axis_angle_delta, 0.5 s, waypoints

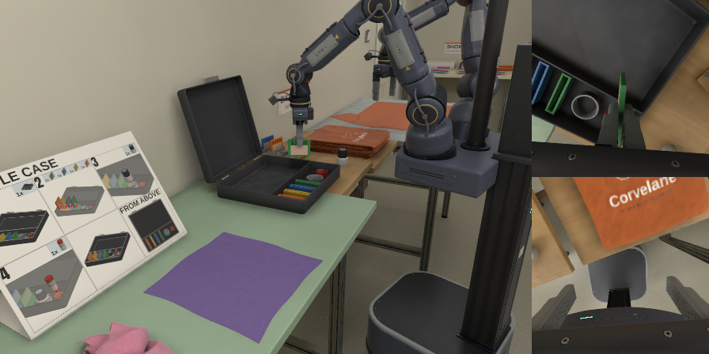R 348 -49 223, 0 0 -100, 0 -100 0, 110. L 388 409 131, 1 0 -100, 69 -73 1, 5. Base. Camera -459 1364 514, 68 -63 -37, -69 -72 -4

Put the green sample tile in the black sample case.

right position: 0.0 0.0 0.0; rotation: -0.24 -0.97 -0.01 0.1
left position: -9.6 6.8 -0.5; rotation: 0.01 0.02 -1.00 25.4; gripper: 0.0
base: 0.0 0.0 0.0
